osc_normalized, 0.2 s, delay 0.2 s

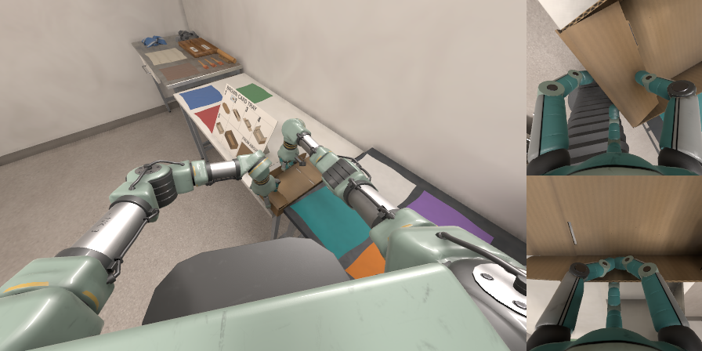R 636 -219 841, 6 3 -100, 6 100 3, 0, tips 0 -6 145, 6 3 146, -9 5 145. L 481 -99 857, 9 -18 -98, 44 -88 20, 67, tips 0 42 146, 36 -21 146, -36 -21 146. Base. Head -10 52. Camera 101 -14 1500, 60 -11 -79, -17 -98 0

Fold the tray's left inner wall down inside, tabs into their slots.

[0.000, 0.000, 0.000, 0.000, 0.000, 0.000, 0.96, 0.000, 0.000, 0.000, 0.000, 0.000, 0.000, 0.000, 0.000, 0.000, 0.001, 0.000, -0.006, 0.021, 0.010, -0.006, 0.01, 0.000, -0.010, 0.002, -0.016, 0.006, 0.001, 0.013, 0.009, 0.001, 0.000, 0.000, 0.000, 0.000, 0.000]
